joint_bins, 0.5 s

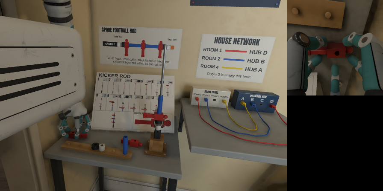R joints -25 68 89 8 25 -31, 531 243 26, -6 4 -100, 65 76 0, 58, tips 0 -37 147, 35 -11 147, 21 30 147, -21 30 146, -35 -12 147. Torso joints 813. Base. Camera 15 -215 422, 92 25 -31, 28 -96 5

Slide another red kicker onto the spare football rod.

127 128 128 128 128 129 71 128 135 128 122 130 128 124 122 128 131 123 128 134 130 128 128 128 128 128
